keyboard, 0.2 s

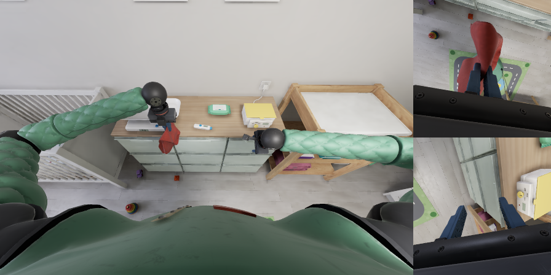R 259 646 386, -1 91 42, -1 -42 91, 61. L -190 542 414, 0 100 1, 100 0 1, 8. Base. Head 0 56. Camera 1664, 0 83 55, 100 0 0

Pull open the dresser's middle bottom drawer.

R> a1 L> a1 x1 B -4 18 0.0
